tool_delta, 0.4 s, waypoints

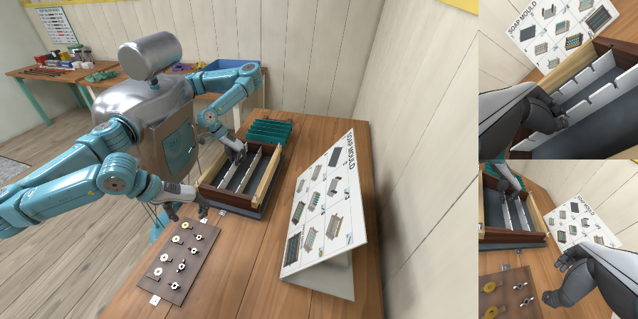R -173 488 377, 0 100 0, 97 0 22, 52, tips 15 13 124, 21 80 125, 4 80 125. L -55 594 720, -1 100 1, -97 -2 23, 0, tips 15 -37 125, 21 -50 125, 4 -53 124. Base. Camera 660, -4 63 78, 100 7 0

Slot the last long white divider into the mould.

R500500500500500500501t500500500i500500500m500500500 L500500509t504483494i499505498m500504498 B500500500
